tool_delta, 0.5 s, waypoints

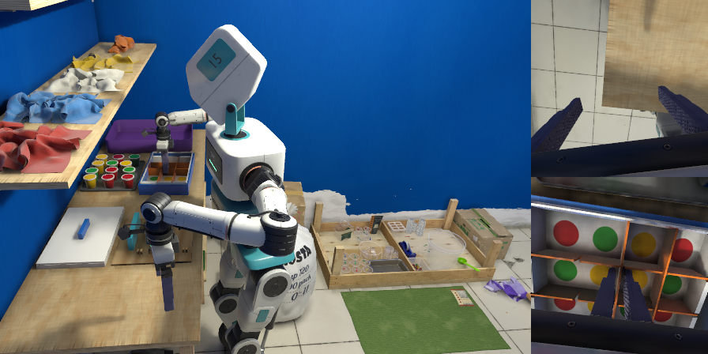R -443 915 1746, 0 100 0, -7 0 100, 14. L -237 794 822, 0 100 0, -37 0 93, 128. Base. Camera 956, 2 47 88, 100 -5 0

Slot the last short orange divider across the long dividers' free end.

R500500486 B500500500
